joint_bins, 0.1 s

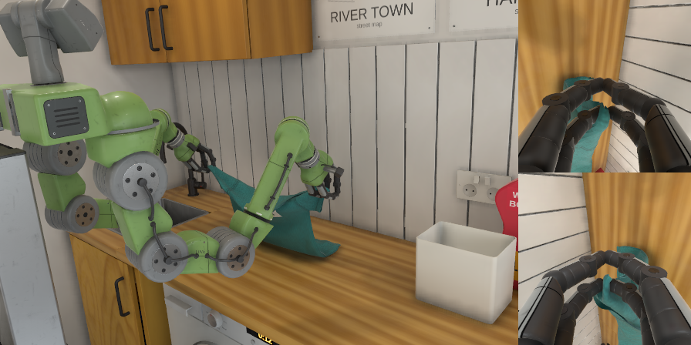R joints 7 10 49 86 145 130 -50, 645 -216 1166, 67 12 -74, -74 -1 -67, 0, tips 18 -4 147, 18 6 148, -18 10 147, -18 -7 149. L joints 17 5 52 89 64 -134 -135, 610 300 1165, 68 -3 -74, 74 9 67, 0, tips 18 3 147, 18 -6 149, -18 -5 148, -18 10 148. Torso joints 757. Base. Camera -300 -1005 1567, 64 72 -27, 74 -67 -8

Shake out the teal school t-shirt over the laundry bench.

128 118 134 128 120 139 120 0 128 128 128 128 128 128 128 128 128 128 128 128 129 117 135 128 135 118 134 1 128 128 128 128 128 128 128 128 128 128 128 128 128 128 128 128
